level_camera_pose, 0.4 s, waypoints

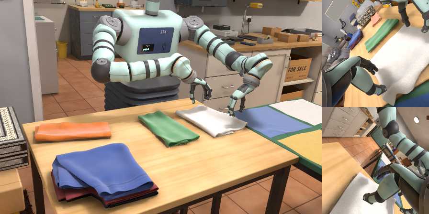R 193 443 1222, 17 98 2, 87 -16 47, 52, tips 13 8 104, 18 71 105, 3 74 105. L 323 445 1108, 6 100 4, 78 -7 62, 41, tips 12 -13 104, 18 -66 106, 4 -66 105. Base. Camera 1311, 2 37 93, 100 -6 0
R548611556517598502587484547052t500500500i500500500m500500500 L581611527506600504578493562041t500500500i500500500m500500500 B500500500

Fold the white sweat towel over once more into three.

R550611556503600500588497547043t500505500i500495500m500497500 L575611525501600500581499558041t500499500
